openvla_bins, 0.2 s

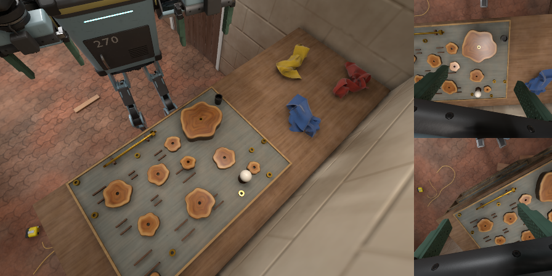R -388 -183 495, -3 41 91, 91 -36 19, 110. L -6 -270 504, -4 41 91, 91 -36 20, 110. Base. Camera 794, 4 -41 -91

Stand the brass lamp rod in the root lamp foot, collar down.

128 128 128 128 128 128 255 128 128 128 128 128 128 255 163 136 145
